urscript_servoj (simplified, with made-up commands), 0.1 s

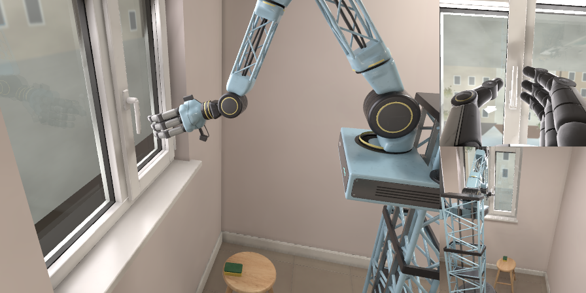R joints 1 29 8 132 9 -52 -97, 789 49 1392, 95 0 -33, 0 100 0, 36, tips 0 -31 176, 30 28 178, 0 28 178, -30 28 178. Torso joints 845. Camera 305 1012 1773, 24 -88 -41, -96 -27 0
servoj([0.0115, 0.5004, 0.1361, 2.3066, 0.1622, -0.9115, -1.6974])
rq_move(195)
set_thumb([0.000, -0.031, 0.176])
set_index([0.030, 0.028, 0.178])
set_middle([0.000, 0.028, 0.178])
set_ring([-0.030, 0.028, 0.178])
set_torso([0.845])

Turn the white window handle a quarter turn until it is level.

servoj([0.0109, 0.5076, 0.1359, 2.3061, 0.1606, -0.9303, -1.6954])
